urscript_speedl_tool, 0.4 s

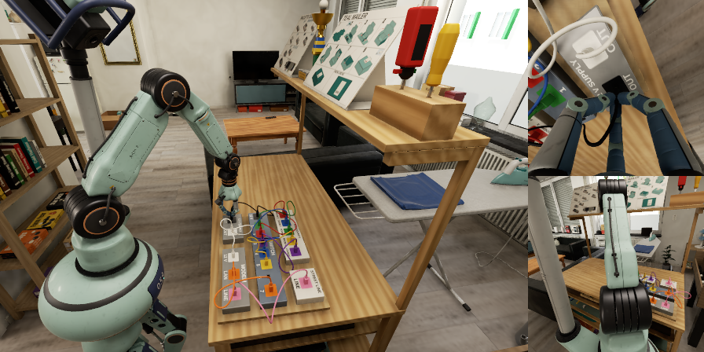R -137 673 848, 0 100 0, -60 0 80, 2, tips 0 -9 146, 9 6 146, -6 3 145. Base. Camera 1580, 0 50 87, 100 0 0

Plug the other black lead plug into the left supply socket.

speedl(in_tool([-0.002, 0.002, 0.017, 0.00, 0.00, 0.00]), a=5)
rq_move(211)
set_thumb([0.000, 0.000, 0.000])
set_index([-0.003, 0.000, -0.003])
set_middle([0.003, -0.003, -0.003])
set_base([0.000, 0.000, 0.000])
